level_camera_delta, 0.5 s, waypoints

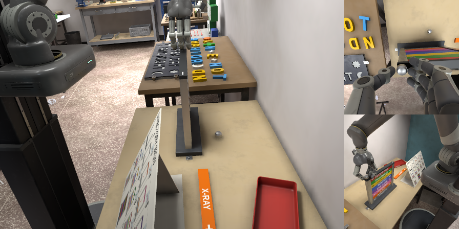R 17 279 1126, 0 100 0, -15 0 -99, 31, tips 0 -28 176, 30 27 178, 0 26 178, -30 26 178. Base. Camera 623, -5 48 88, 100 9 0

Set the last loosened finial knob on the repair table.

R500502500500570499478t500523492i500488497m500488496r500488497
